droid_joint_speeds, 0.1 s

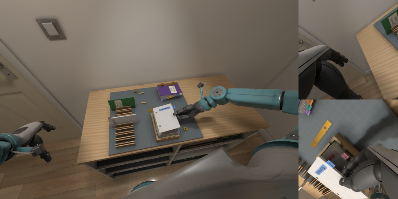R joints 23 75 -55 97 126 -44 87, 371 -286 135, 22 97 -12, -3 -11 -99, 0, tips 15 39 124, 24 54 125, 7 54 125. L joints 15 32 -14 138 21 -102 33, 400 237 236, 0 0 -100, -100 0 0, 96, tips 15 12 123, 21 -106 124, 4 -106 125. Torso joints 371. Base. Head -23 50. Camera 118 -30 663, 59 -25 -77, -39 -92 0

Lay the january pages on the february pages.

[0.01, -0.08, -0.02, -0.09, -0.03, -0.05, 0.01, 1.00, 0.000, 0.000, 0.000, 0.000, 0.000, 0.000, 0.000, 0.000, 0.000, 0.00, 0.00, 0.00, 0.00, 0.00, 0.00, 0.00, 0.00, 0.000, 0.000, 0.000, 0.000, 0.000, 0.000, 0.000, 0.000, 0.000, 0.000, 0.000, 0.000, 0.00, 0.00, 0.00]
